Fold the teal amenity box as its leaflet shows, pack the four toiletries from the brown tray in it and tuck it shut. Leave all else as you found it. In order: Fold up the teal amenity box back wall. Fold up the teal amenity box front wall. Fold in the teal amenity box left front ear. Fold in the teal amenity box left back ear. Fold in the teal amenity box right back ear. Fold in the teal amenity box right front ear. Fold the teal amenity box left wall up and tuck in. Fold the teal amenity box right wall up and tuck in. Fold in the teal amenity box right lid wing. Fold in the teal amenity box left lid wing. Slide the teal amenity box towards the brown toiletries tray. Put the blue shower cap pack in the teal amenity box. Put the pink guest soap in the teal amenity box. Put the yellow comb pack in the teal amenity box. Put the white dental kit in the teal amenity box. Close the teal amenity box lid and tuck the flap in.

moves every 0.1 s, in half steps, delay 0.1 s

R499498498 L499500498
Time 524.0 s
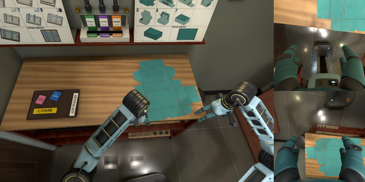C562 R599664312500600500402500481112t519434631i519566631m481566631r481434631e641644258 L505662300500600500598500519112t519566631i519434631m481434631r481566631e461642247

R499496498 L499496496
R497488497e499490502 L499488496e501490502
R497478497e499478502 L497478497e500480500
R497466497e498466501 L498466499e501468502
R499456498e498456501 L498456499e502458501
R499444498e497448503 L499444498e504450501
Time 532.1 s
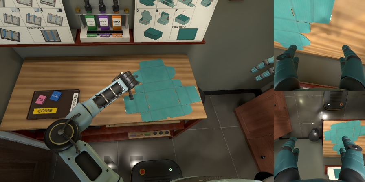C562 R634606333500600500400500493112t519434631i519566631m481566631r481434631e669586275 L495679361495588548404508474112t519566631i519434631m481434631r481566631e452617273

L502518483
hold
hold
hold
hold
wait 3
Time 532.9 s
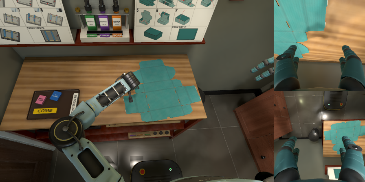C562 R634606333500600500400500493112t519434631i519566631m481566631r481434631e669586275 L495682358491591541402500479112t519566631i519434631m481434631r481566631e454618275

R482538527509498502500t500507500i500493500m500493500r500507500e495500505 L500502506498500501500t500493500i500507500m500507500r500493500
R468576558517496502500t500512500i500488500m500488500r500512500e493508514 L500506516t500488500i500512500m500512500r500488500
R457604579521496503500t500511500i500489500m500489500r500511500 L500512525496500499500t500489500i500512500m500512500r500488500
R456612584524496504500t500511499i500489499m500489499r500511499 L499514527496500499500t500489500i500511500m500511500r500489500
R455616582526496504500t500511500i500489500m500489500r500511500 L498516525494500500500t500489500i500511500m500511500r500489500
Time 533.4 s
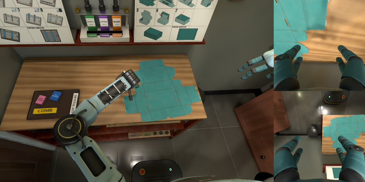C562 R629619344499600508400500491093t519446631i519555632m481555632r481445632e668587277 L495684361492592539402500479093t519554631i519445631m481445631r481554631e456618277

R454618578526494506500t500511500i500489500m500489500r500511500 L500516523496500499500t500489500i500511500m500511500r500489500
R454620576526494506500t500512500i500488500m500488500r500512500 L501518520496500499500t500489500i500511500m500511500r500489500
R455620574528494505500t500512500i500489500m500489500r500511500 L503522518495500497500t500489500i500511500m500511500r500489500
R456624571528494505500t500512500i500489500m500489500r500511500 L502526514493500498500t500489500i500511500m500511500r500489500
R456624569528494505500t500511500i500488500m500488500r500512500 L503526512493500498500t500488500i500511500m500511500r500489500
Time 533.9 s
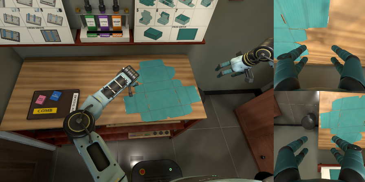C562 R619646362496596526401499487058t519464631i519538631m481538631r481462631e666595284 L495689367493593535402500479060t519537631i519461632m481461632r481539632e461621282

R457626567526494506500t500505500i500489500m500489500r500511500 L504528507494500500500t500495500i500511500m500511500r500489500
R457626565526494506500t500504500i500495500m500495500r500505500 L503528505496500499500t500495500i500505500m500505500r500495500
R458630562526494506500i500498499m500498499r500502499 L503528503496500499500t500499499
R458630561528496505500t500508499i500491498m500491498r500509498 L502530501496500499500t500491498i500510497m500510497r500490497
R459632558528496503500t500501500i500499500m500499500r500501500e448564538 L504530501496500499500t500499499i500502499m500502499r500498499
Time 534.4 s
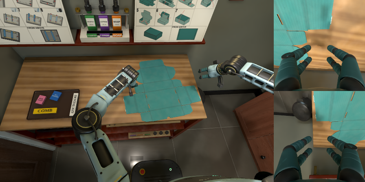C562 R610674378492590543402499483039t519473631i519528631m481528631r481472631e660606293 L496695369494595530402500479040t519527631i519471632m481471632r481529632e465624285

R460630554526494504500i500499500m500499500r500501500e441564536 L504528501496502499500t500493498i500511497m500511497r500488497
R465610542522494505500e445562529 L504524499496500499500t500502501i500498501m500498501r500502501e516510506
R475584529519496503500 L504518499e517506510
R486550516 L501510498498500501500
hold
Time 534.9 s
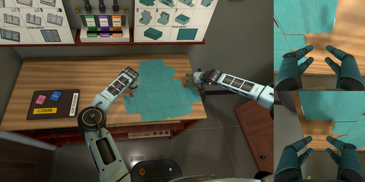C562 R602699389488582556402500479035t519474631i519526631m481526631r481474631e648620300 L497701369494596527402500479033t519525631i519475631m481475631r481524631e468627287

Lt500501500
L501498498
hold
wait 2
R501498496
hold
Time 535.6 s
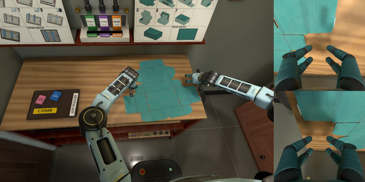C562 R602700390488581558402500480036t519474631i519526631m481526631r481474631e647621301 L497701369494596527402500480036t519526631i519474631m481474631r481526631e469627287

hold
hold
R501516498 L501518498
R504534499 L504536499
R503544497 L503544497
R503540495 L503540495
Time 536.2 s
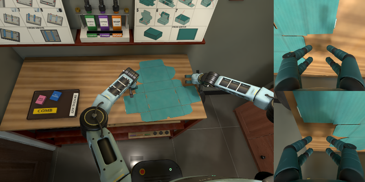C562 R602703390488581557402500480036t519474631i519526631m481526631r481474631e646623301 L497704369494596527402500480036t519526631i519474631m481474631r481526631e470628288

R503528489 L501528489
R502516485 L504518484
R505508478 L505508478
R507506469 L505506470
R508506461 L506506467500502500500
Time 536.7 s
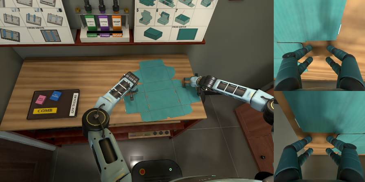C562 R603709388488581558402500479035t518474631i519525631m481526631r481474631e646626301 L498710367494596527402500480035t518526631i519475631m481474631r481526631e470631287

R510506450498504501500i500501501e541506481 L507506465500504500500
R514506434498506501500e555512471 L508506459500506500500
R517506421498508501500e563522463 L510506450498508501500
R517506413500508500500e565526456 L510506444498508501500
R516506411500508500500e559528456 L510506442498508501500i500498501
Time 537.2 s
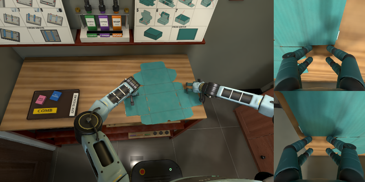C562 R605709377489581558402500482035t518474631i519525631m481526631r481474631e657627296 L500710360495596528401500483035t518526631i519475631m481474631r481526631e464630284

R514506412500510500500i500502500e552528455 L508506444500510500500
R512506412498510499500e544534455 L508506444500510500500t501501501
R510506421498508499500e538534457 L505506449498508501500
R509506430498506499500e531530461 L504506453498508501500
R506506445500506500500t501500500e523524469 L503506464
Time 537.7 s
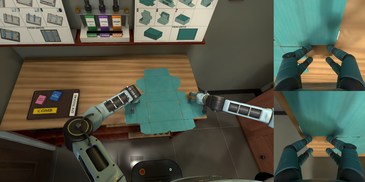C562 R608709358494581559401500489036t518474631i519526631m481526631r481474631e669633285 L502710348497596528401500489036t519526631i519474631m481474631r481526631e458628278

R505506457i500501501e515518478 L503506472
R504506474t501499500 L502506483498502499500
hold
Rt501499500
L499506496500500500500t500501500
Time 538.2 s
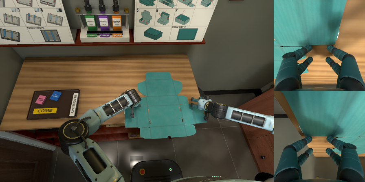C562 R609709350495580559400500492036t519474631i519526631m481526631r481474631e672636281 L502710343498596527400500492036t519526631i519474631m481474631r481526631e455628276

hold
hold
R499484513497502505500t501493500i500508500m500507500r500493500 L529478492511500501500t500507500i500493500m500494500r500506500
R497464530493504514500t501488500i500513500m500510500r500490500 L561454486519500501500t500509500i500490500m500493500r500507500e506484509
R495458543489506530500t500488500 L591446470527500501500i500490500e515484517
R495466543486508543500t499496500i500505500 L606460446528500503500t500502500i500496500
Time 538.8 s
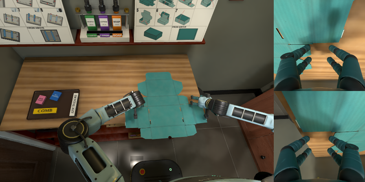C562 R608704354490582556401491494056t520464631i519536631m481533631r481467631e673634281 L511704341497593536400500492052t519534631i519466631m481469631r481531631e456626277

R492476541484510552500i500500499 L611478426525500502500i500501500
R490480540483512554500i500498500 L609488418521500501500t500499500i500502500
R485484539483512556500t500501500 L605496413516500500500
R483488537483512556500 L604498409515500500500
R480490534483512556500 L602498407515500500500
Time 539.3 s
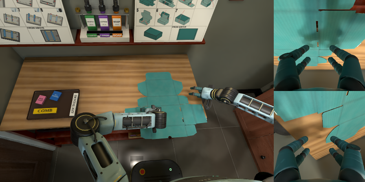C562 R605701362464580548410456505056t519464631i519536631m481535631r481465631e673634280 L533701326496587550400500492051t519533631i519466631m481467631r481533631e462629282

R479490532483512556500 L596502409513500501500e587538541
R476494529485512553500 L567520425513500501500e572536529
R474496527485512553500 L533540446511500501500
R469498525485512555500 L508546469
R466500521485510553500 L498538484
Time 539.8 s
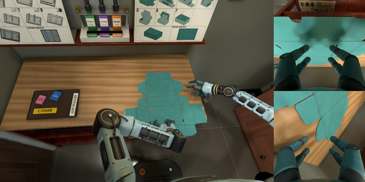C562 R600699370437565543437425520055t519464631i519535631m481535631r481465631e670639282 L548705310495581558400499492051t519533631i519467631m481467631r481533631e478637290

R463508518489508536500 L496528493
R461514518494504518500 L499520496
R454512522 L499514496
R447506526 L498506499
R443502529502500499500 L498502499
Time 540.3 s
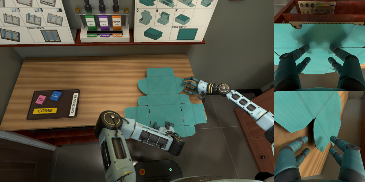C562 R591701375427553542454415527055t519464631i519535631m481535631r481465631e663648284 L548710308495581558400500492051t519533631i519467631m481467631r481533631e480641289

R445498529
R456496522
R469492514 L498496499502500499500
R483492506 L498480501506500500500i500501500
L500462506513500501500
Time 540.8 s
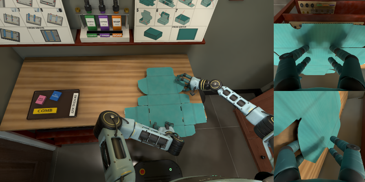C562 R581701381427553543454415527055t519464631i519535631m481535631r481465631e653649290 L548710308495581559400500492051t519533631i519467631m481467631r481533631e480641289

L498452525521500503500
L497456550530500503500
Rt500501500 L492474574532500502500e504480507
L491494585530500503500e506486507
L494518564
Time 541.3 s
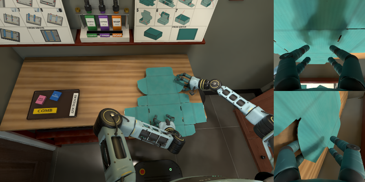C562 R581700381427553543454415527055t519464631i519535631m481535631r481465631e653649291 L547702319494569572400500492050t519533631i519467631m481467631r481533631e480638290

L496532532511500501500
L498538507
L499536498
L499524496
L499518496498502501500i500499500
